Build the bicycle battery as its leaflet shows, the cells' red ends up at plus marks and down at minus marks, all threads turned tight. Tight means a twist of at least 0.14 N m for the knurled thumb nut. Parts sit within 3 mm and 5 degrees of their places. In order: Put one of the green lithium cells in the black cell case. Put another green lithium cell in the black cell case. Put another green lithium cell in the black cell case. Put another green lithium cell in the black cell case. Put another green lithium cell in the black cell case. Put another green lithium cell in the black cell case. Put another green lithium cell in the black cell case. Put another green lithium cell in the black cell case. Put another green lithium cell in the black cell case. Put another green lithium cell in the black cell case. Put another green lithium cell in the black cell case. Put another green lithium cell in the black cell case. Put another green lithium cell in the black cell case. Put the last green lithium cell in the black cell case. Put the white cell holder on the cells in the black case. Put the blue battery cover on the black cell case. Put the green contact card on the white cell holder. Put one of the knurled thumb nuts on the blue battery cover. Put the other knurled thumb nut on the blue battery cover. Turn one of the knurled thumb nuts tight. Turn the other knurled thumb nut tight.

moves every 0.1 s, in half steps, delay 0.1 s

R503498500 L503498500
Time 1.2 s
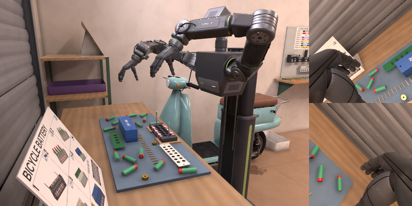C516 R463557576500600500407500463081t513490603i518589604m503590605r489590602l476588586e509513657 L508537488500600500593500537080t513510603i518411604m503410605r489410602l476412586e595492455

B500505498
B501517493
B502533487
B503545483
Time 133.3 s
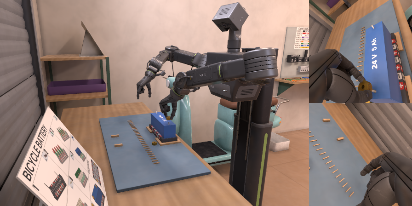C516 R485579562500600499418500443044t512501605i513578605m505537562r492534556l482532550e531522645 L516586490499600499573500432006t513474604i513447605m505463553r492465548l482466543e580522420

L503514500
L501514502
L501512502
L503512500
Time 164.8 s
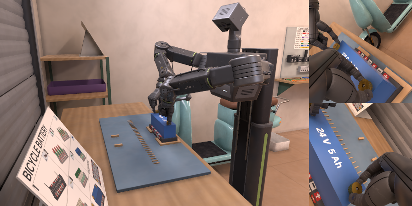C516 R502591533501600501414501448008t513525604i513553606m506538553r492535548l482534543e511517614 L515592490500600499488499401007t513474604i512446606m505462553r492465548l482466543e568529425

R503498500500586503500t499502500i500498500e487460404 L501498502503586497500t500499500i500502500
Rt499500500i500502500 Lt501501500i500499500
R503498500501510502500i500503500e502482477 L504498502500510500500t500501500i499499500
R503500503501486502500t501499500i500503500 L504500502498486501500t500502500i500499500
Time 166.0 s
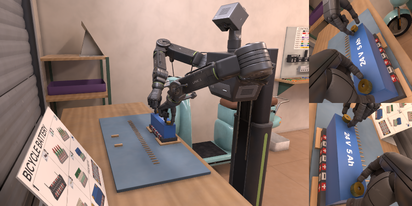C516 R502592533500600502477502403019t513517605i513561605m505536561r492533553l482533547e515512620 L515592489500600499562499422019t513482604i513438605m505463561r492467553l482467547e576515424

R500496500497406500500r500500502l500500501e484604524 L505498503502408499500i500501500r500500501l501500501e509544482
R503498500499398498500l500500501 L500498503501398502500r500500501l500500501
R504498502499384498500r500500501l500500501 L496498498500382503500i500501500l500500501
R503500500499370498500l501500501 L497496500498368504500r500499501l500500501e435520534
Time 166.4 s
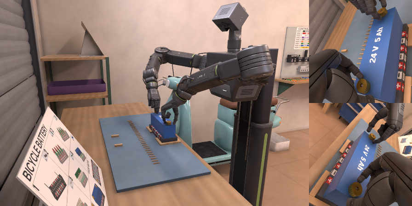C516 R502592533499600502535502406019t513518605i513561605m505536562r492533555l482533549e512528621 L516592490502600500595498470019t513482604i513439605m505463562r492467555l482467548e575522422

R503498500497358497500l501500501e462540412 L498496501500358503500l500500501e406476572
R503498500497360497500t500503500e465504391 L500498503498362504500t500498500i500502500l500500501e393428609
R503498500499400498500t500506500i500496501l500500501 L501498502497400503500t500495500i500505500e419422600
L502496499i500505500e457440567
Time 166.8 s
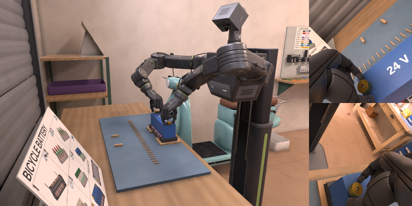C516 R502592533500600499591499459016t513520605i513560605m505536562r492534555l482533550e507531606 L515592490500600502589499546016t513481604i513441605m505463562r492466555l482467549e560515436

Rt500505500i500495500 Lt500496500i500505500e486466533
Rt500504500i500493500e498492491 L504498499497498500500t500496500i500505500e496476517
R503498500501502502500t500504500i500494500 L503500497497502500500t500496500i500505500e498480513
R502498499501504502500t500501500i500497500 L502500499499504498500t500496500i500501500e499482511
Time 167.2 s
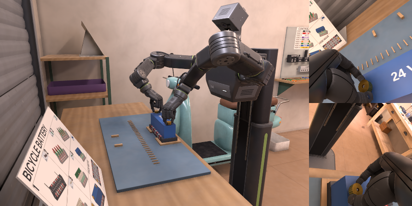C516 R502591533500600500594500465009t513524605i513555606m506536562r492534555l482533550e506530605 L516591490500600500585500552009t513476605i513445606m505463562r492466555l482467550e558509440

Rt500506498i500494498 L503500500500504500500t500498499i500504499e501486507
R502500499500510500500t501511497i502490497m500500498r500500498l500500498 L503498500500508500500t500494498i501509497m500500499r500500499l501500499
R500500500500546500500t501512496i502489496m500500497 L503500500500546500500t501489497i502513496m500500497r500500497l501500498
R501500502501592502500t500507498i501493498r500500497l501500498e520488567 L503500500502592499500t501489497i502513496e562534421
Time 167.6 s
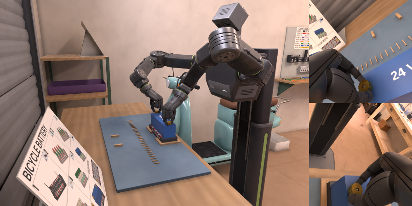C516 R502592533500600500590500457008t513525605i513554606m506536561r492533554l482533549e507529606 L515592490500600500590500545007t513475604i513447605m505463561r492466554l482467549e559507440

R501500502501626502500t500506498i500494498m500500497l501500498 L503500500502626499500m500500497l500500498e588560394
R503498500498638501500i501492498r500500498 L504500499500638500500m500500497r500500498l500500498e592566401
R503498500497624500500t502508498i501491497m500500497r500500498l500500498 L503500497501624502500r500500498
R503496500494606500500t502509498i501490497r500500498l500500498e528430526 L503500500503606503500t500490497m500500497r500500498l500500498
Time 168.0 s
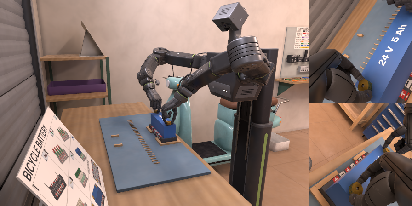C516 R502592533499600502535502406008t512525604i513554605m506537557r492533551l483533546e512523620 L516592490502600499595498470006t514474604i513446605m505463557r492466551l482467546e573516425

R501498502497590500500t502511497i501489497m500500497r500500498 L503500500503590500500
R501498502498582501500t502512497i501489497r500501498l500501498e521396466 L502498499501582502500m500500498r500500498l500499498e502480506
R504498502500574500500m500500498e515430471 L499498498501574502500m500500498r500500498e501522492
R506498500499568498500i502488496m500501498e504496505 L499498498503570500500
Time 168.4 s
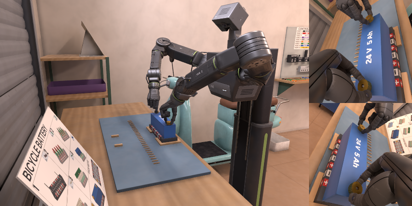C516 R502592533499600501484501401007t513526604i513554605m506537554r492534549l482534544e516507617 L516592490500600499568499427006t513474604i513446605m505463554r492466549l482466544e576513425

R504498499499568498500t501510497r500501499l500501499e493554532 L501500502503568500500
R500498500498578501500 L503500503502576499500t499491497m500499499r500499499l500499499
R500498500500600503500 L503500500502598499500
R500498500500624503500 L503498500502622499500e443564525
